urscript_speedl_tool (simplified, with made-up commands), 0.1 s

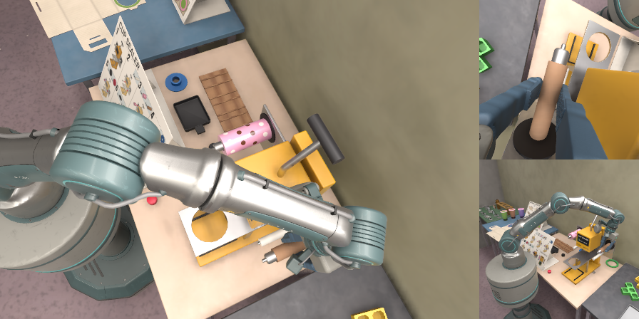R 165 727 98, -21 97 10, -41 -18 90, 30. Base. Camera 1763, 6 93 37, 100 -7 0

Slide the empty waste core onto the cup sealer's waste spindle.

speedl(in_tool([0.000, 0.000, 0.000, 0.00, 0.00, 0.00]), a=5)
rq_move(135)
set_base([0.000, 0.000, 0.00])
